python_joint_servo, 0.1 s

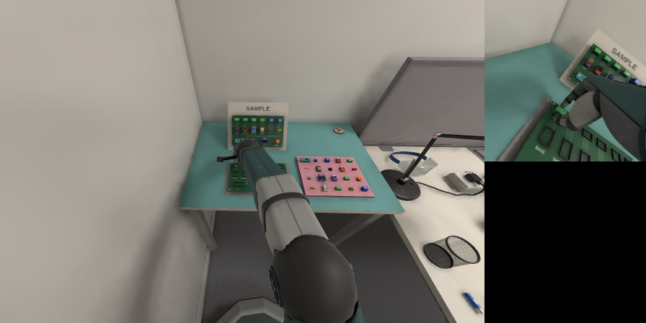R joints -95 46 69 26 14, -24 730 36, -15 5 -99, 12 99 3, 9, tips 15 30 124, 15 63 125, 6 44 65. Torso joints 477. Base. Head 83 49. Camera -51 250 605, 7 65 -76, 99 -11 0
arm.servo_j([-1.655, 0.800, 1.201, 0.446, 0.252])
arm.gripper.move(0.009)
arm.move_thumb(0.015, 0.030, 0.124)
arm.move_index(0.015, 0.063, 0.125)
arm.move_middle(0.006, 0.044, 0.065)
torso.move(0.477)
base.move(0.000, 0.000, 0.000)
head.move(1.456, 0.861)

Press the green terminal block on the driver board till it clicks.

arm.servo_j([-1.654, 0.799, 1.198, 0.449, 0.252])
arm.move_thumb(0.016, 0.029, 0.124)
arm.move_middle(0.006, 0.043, 0.069)
head.move(1.458, 0.862)
